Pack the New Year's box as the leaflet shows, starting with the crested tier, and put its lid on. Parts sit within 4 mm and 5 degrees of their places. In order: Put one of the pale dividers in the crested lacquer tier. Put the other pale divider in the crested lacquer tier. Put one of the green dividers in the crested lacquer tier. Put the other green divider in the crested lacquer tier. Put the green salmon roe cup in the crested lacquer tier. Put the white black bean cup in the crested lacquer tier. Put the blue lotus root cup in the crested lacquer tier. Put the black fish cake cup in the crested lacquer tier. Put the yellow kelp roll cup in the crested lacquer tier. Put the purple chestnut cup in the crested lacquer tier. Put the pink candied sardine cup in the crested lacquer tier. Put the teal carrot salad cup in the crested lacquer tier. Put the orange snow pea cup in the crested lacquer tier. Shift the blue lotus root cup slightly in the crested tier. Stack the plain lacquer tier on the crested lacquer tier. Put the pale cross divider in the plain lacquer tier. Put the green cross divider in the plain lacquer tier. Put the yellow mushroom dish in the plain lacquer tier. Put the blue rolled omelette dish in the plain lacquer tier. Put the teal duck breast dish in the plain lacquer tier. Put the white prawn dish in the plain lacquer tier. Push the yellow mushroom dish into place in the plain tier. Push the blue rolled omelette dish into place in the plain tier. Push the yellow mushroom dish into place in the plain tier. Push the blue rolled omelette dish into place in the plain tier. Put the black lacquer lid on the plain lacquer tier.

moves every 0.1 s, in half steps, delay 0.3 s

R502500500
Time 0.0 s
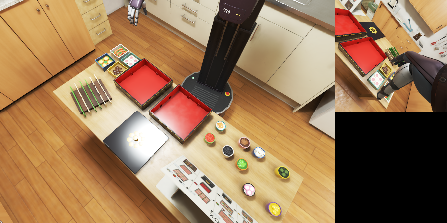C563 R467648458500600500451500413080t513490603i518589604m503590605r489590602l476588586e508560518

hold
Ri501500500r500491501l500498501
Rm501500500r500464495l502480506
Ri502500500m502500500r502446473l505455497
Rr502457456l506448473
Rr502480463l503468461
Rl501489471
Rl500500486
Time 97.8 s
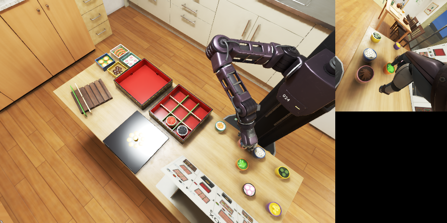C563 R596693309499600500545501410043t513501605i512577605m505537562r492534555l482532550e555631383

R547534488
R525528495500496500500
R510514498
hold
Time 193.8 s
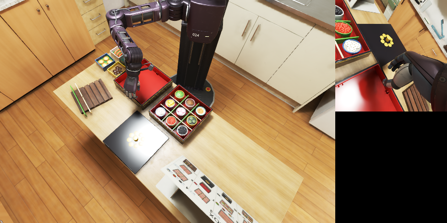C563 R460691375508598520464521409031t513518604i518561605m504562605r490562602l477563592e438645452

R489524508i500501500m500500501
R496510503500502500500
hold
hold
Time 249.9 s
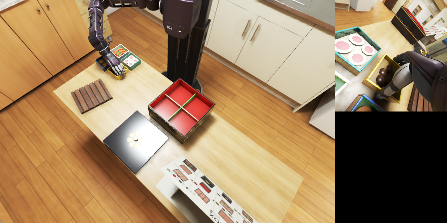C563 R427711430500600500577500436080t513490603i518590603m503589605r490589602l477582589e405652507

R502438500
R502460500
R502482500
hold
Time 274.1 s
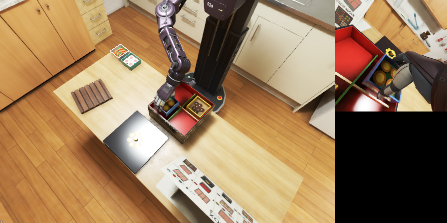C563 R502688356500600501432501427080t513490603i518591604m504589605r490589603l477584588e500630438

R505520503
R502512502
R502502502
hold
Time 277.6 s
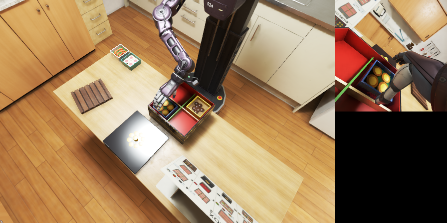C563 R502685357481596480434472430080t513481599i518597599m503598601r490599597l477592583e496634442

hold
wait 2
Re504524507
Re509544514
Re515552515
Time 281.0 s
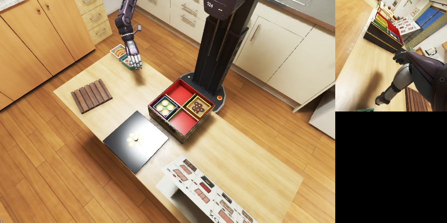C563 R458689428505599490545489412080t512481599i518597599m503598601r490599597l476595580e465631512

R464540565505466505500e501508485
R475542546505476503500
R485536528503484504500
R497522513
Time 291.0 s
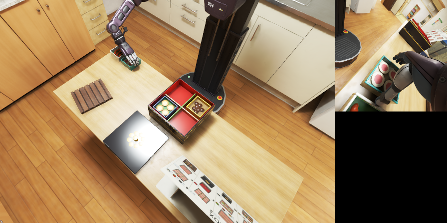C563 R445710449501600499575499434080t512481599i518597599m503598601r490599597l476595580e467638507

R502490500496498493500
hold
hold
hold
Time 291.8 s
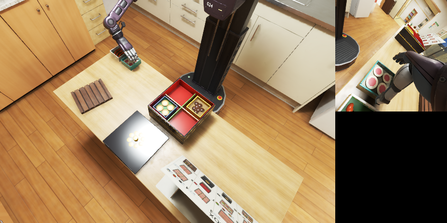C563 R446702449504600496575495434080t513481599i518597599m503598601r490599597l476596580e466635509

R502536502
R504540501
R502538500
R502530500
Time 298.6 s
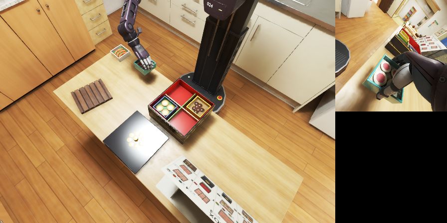C563 R476690421503600497573495432080t513489603i518591604m503589605r489589601l476584588e465632498

R580458424e510482429
R580458422t498522504r501496501
R578458425
R578460425
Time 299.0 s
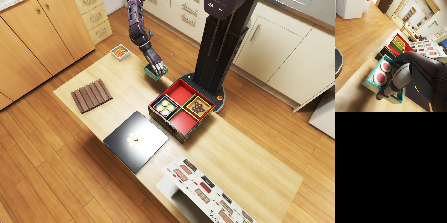C563 R492682405504600497573495432080t513488603i518591603m503589605r489589602l476584588e466629483

R579468427
R576486431e538490425
R565512440
R548532455
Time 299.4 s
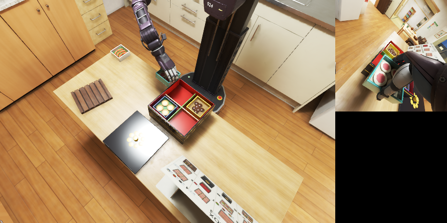C563 R508674389504600497573495432080t512488603i518591604m503589605r489589602l476584588e472626466

R528542476
R511534494498502500500t500522504
hold
R502502502
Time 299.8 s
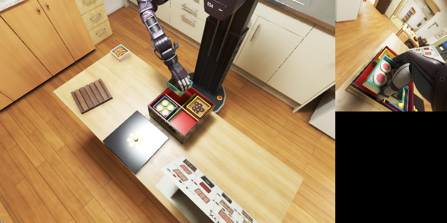C563 R520678378504600497573495432080t512488603i518591604m503589605r489589602l476584588e480628455

hold
hold
R504508497501500496500
R507518496502500489500
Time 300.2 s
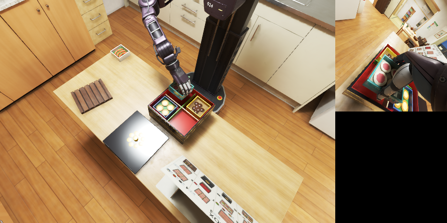C563 R521681378504600496573495432080t512489603i518591604m503589605r489589602l476584588e480630456

R509528496
R507534496501498496500t501522504r500495501
R504536499
R502536500500500498500
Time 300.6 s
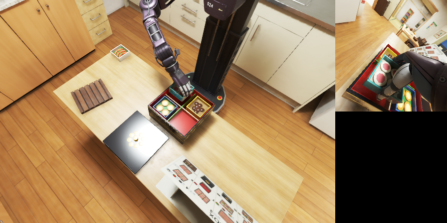C563 R522685377509600497572492431080t512489603i518591604m503589605r489589602l476584588e482633455

R502532502
R502528502
R502518502
hold
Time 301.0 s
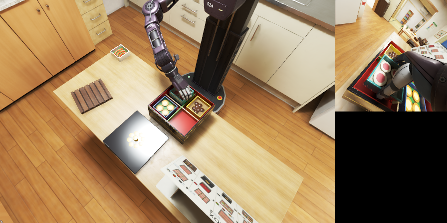C563 R522692377510599498573491432080t513489603i518591604m503589605r489589602l476584588e484639455

hold
hold
Rt499521503i499489503m501493501
Rt499510503i499494502m500497501r500498501
Rt500499500i501500500m499500500r500499500
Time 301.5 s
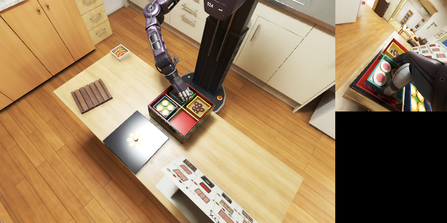C563 R522695377510599497573491432080t513489603i518591604m503589605r489589602l476584588e485640455

Rt500498500i501502499m500502500r500502500l500502499
Rt500498499i500504497m500504498r500504498l500505497
Rt500497499i500505497m500505498r500505498l500504498
Ri500502499m500502499r500503499l500499500
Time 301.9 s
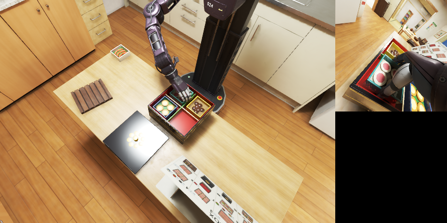C563 R522695377510599497573491432080t513486602i518591603m503590605r489589602l476584588e485640455

R504498499503500504500t500498499i500499501l500499500
R504494497506500509500l500499500e501478485
R504490497509500514500t500498498
R505488497514498520500t500499499
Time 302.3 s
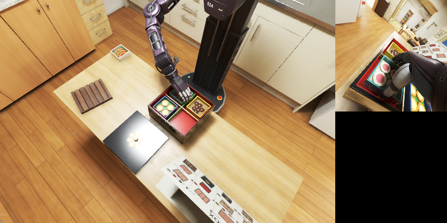C563 R522695377510599498573491432080t513485602i518595601m503594604r489594600l476586586e485640455

R505486497517498523500
R505484497515500525500l500501500
R505486497513500524500t500501501i500499500l500503499
R504490499512498518500t500502501
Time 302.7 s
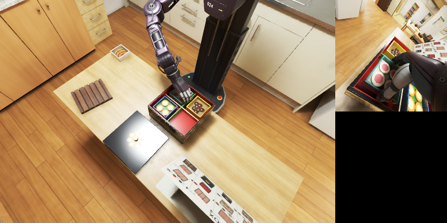C563 R522693376499600506573505432080t513484600i518593602m503593604r489594601l476586586e487633449

R499494504508498511500t500503501r501499500l500502498
R494496509
R494498509
hold
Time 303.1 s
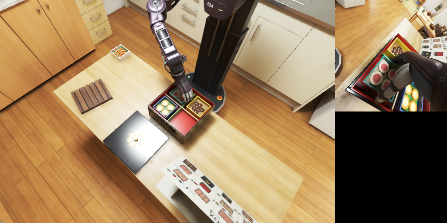C563 R522691376484598515572522434080t513485601i518592602m503593604r489594601l476589585e490628444

R500498502i499499501m501499500l500501499
hold
hold
R505492497i500499500l500501499
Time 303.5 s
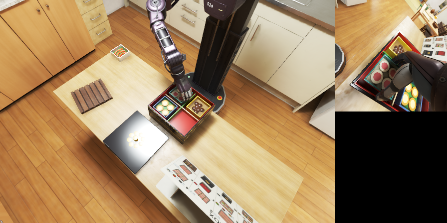C563 R521690377483597515572523434080t513486601i518593602m503593604r490593601l476588586e489628445

R509480494
R509460494
R506446499l500503498
R502444502e490466502
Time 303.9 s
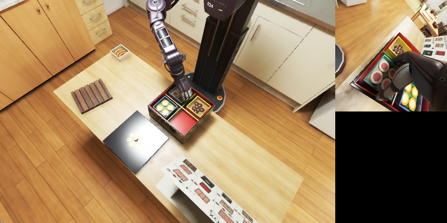C563 R521689377484597515572522434080t513486601i517592603m504592604r490593601l477586587e489627445

R502454502e494468499
R502474500
Rl499503498
R502498502
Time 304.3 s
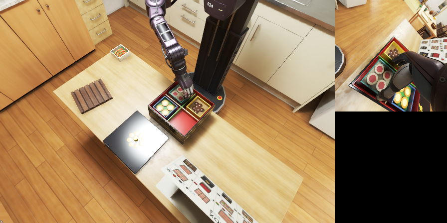C563 R522679376483597515572522434080t513486601i518592603m504592604r490593601l478585587e488620445

hold
hold
hold
hold
hold
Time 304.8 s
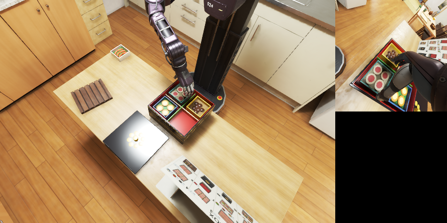C563 R522677377484597515572522434080t513486601i518592603m504592604r490593601l478586587e488620445

R502500502
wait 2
B500497500
B500487500
B500474500
B500461500
B501451500
B501445499
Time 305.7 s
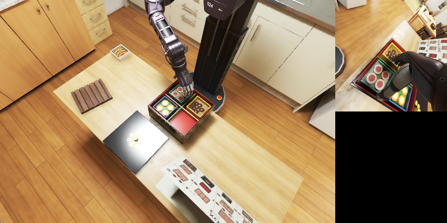C563 R520677378483597516572523434080t513486601i518592603m504592604r490593601l478586587e484620448

B500444499
B500445500
B500450500
B500460500
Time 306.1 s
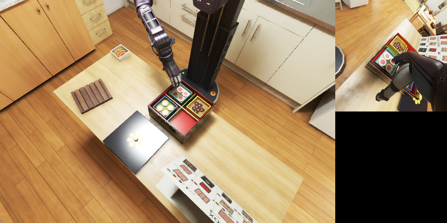C563 R502677393484597515572522434080t513486601i518592603m504592604r490593601l477587586e466620463

B500471500
B500483500
hold
hold
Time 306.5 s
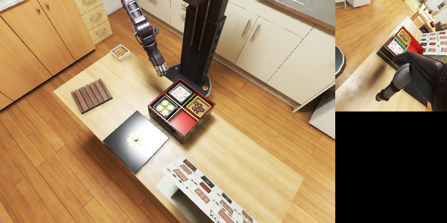C563 R486677407484598515572522434080t513486601i518592603m504592604r490593601l477587586e453620475

Rl499502499
hold
Rl499502498
Rl500503498
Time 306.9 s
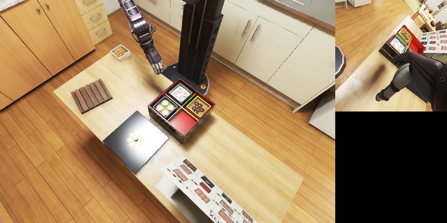C563 R486677408483597515572523434080t513486601i518592603m504592604r490593601l477587586e452620476

Rl500503498
hold
hold
hold
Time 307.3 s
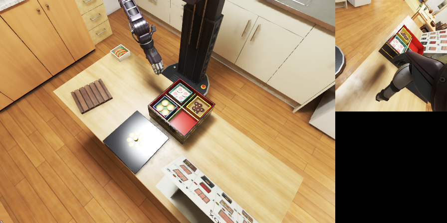C563 R485677408484597515572522434080t513486601i518592603m504592604r490593601l477589585e451620477

R489502515t499495498i500506497m500506497r500506497l500504497
R472508532498500498500t499495498
R452514553495500495500t500495497
R438518566494500493500
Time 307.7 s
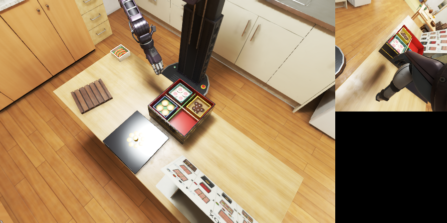C563 R485677409484597515572522434080t513486601i518592602m504593604r490593600l476592583e450620477

R428520576495500495500t500499499
R424520579495500495500e446510593
R425520581494500493500e453510598
R425522581494500493500e461510598
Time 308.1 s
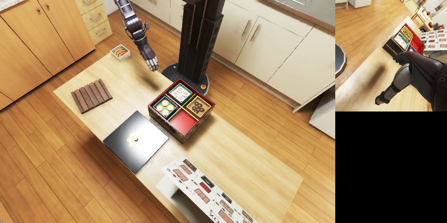C563 R474680420487598512572518433080t513481598i518598600m504598601r490599598l476595580e439623492

R425522581495500495500
R424522579495500495500
R424522579496500493500
R424522579496502493500
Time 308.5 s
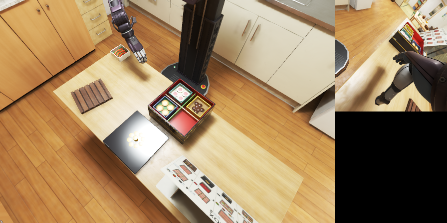C563 R457685436491599507573511433080t513481599i518598600m504598601r490599598l476595580e430625513

R426524577495502495500
R429526574495500495500
R438532566495500497500e502508549
R448538556495500497500e503508534
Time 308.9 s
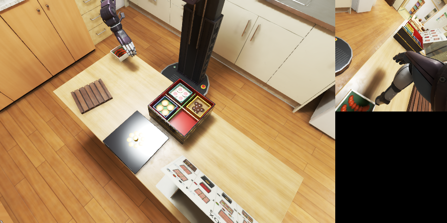C563 R441690453496600504573505432080t513481599i518598600m504598601r490599598l476595580e428629530

R463542538
R480538521
R493522507500500500500
R500508502
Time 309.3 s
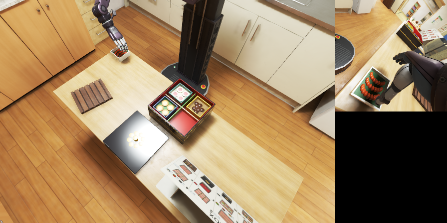C563 R428697465500600500573500432080t513481599i518598600m504598601r490599598l476595580e428631538

hold
hold
hold
hold
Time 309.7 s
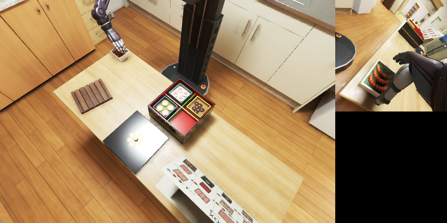C563 R426701467500600500573500432080t513481599i518598600m504598601r490599598l476595580e429633538

R504498497
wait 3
R502512500
R504526499
R504538499
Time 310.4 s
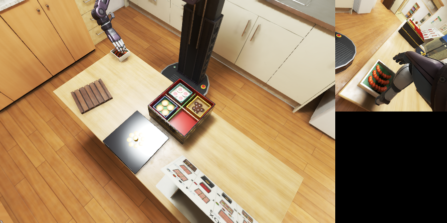C563 R426701467500600500573500432080t513481599i518598600m504598601r490599598l476595580e429633538

R504542499
R502538500
R502530500
R502518500
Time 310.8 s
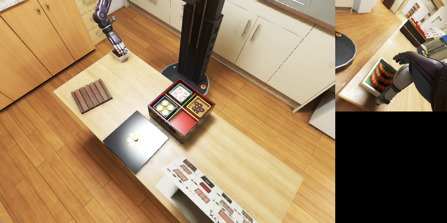C563 R427709467500600500573500432080t513481599i518598600m504598601r490599598l476595580e430637536

hold
hold
hold
Rt500505503i500492504m500494503r500494503l500496503
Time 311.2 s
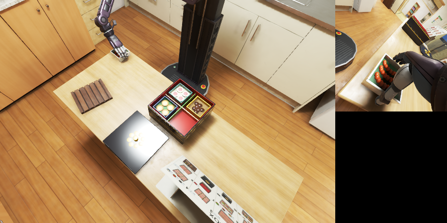C563 R427713467500600500573500432080t513481599i518598600m504598601r490599598l476595580e431639534

hold
Ri500493504m500494503r500494503l500496503
Rt500504501i500495502m500495502r500495502l500494504
Rt500504502i501500500m500495502r500495502
Rt501500500m500495501l500496503
Rt500499500i500501500r500494500
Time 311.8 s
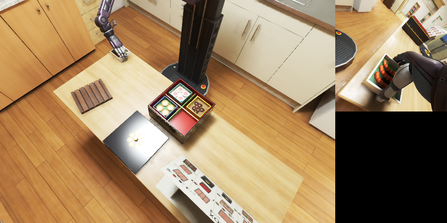C563 R427713467500600500573500432080t513485601i518592603m504592604r490592601l476591584e431639534

Rt500503501i499499500m499500500l500497502
Rt500512504i499494502m500498501r500499500l500498501
Rt500522505i500491503m500496501r500498501
Rt500526505i500490503m500494501r500496501
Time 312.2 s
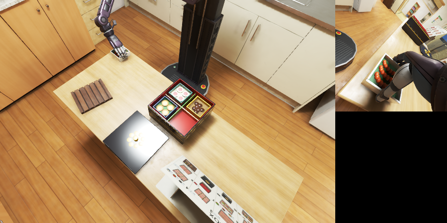C563 R427713467500600500573500432080t513484601i518592603m504588605r490587602l476586587e431639534

Rt500523504m500493501
R504490499i500489503
R504474499t499521503m500492500
R502450500500500500500r500494501
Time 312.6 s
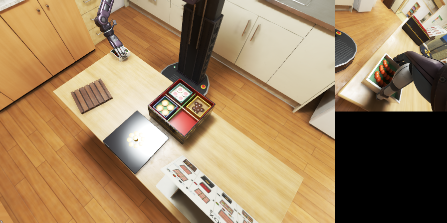C563 R426713467500600500573500432080t513489603i518591603m503589606r490588602l476584588e431639534

R502428500t498521504
R502412502e486452519
R502404500
R504406499
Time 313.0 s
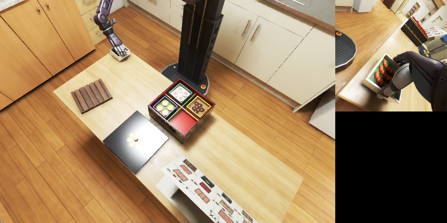C563 R426706467500600500573500432080t513489603i518590603m503589605r489588602l476584588e429635537

R504412499
R502422500
R502440500
R502464500
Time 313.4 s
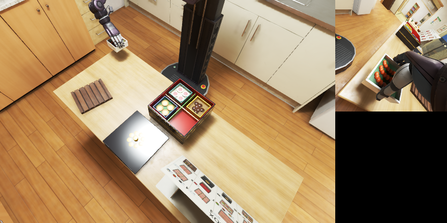C563 R427687467500600500573500432080t513488603i518590604m503588605r489588602l476584588e427625541

R504482499t498521504i500491503r501494502
hold
hold
hold
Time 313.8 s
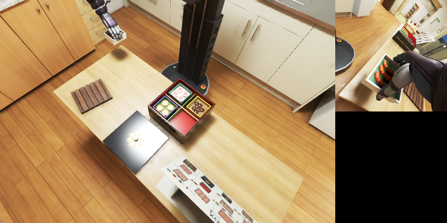C563 R427677467500600500573500432080t513488603i518590604m503588605r489588602l476584588e427622542

Rt498521504r501495501 B502500503
B507499511
B514498522
B522498534
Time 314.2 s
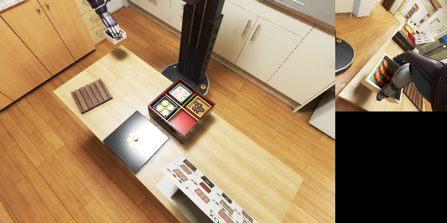C563 R427676466500600500573500432080t512488603i518591604m503588605r490588602l476584588e427622542

B529498545
B535497555
B540497563
B544497569
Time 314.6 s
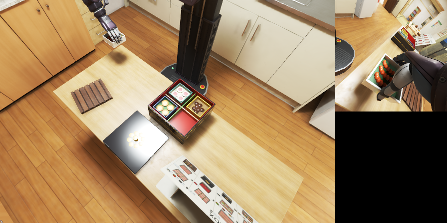C563 R426676453500600500578500438080t512488603i518591604m503588605r490588602l476584588e419622524

B547497573
B548497575
B549497577
B548497575
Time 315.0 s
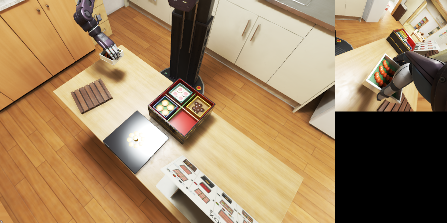C563 R429677417500600500589500455080t512488603i518591604m503588605r490588602l476584588e408622484

Rt500520503m500492501 B547497574
B543497567
B539497562
B534498554
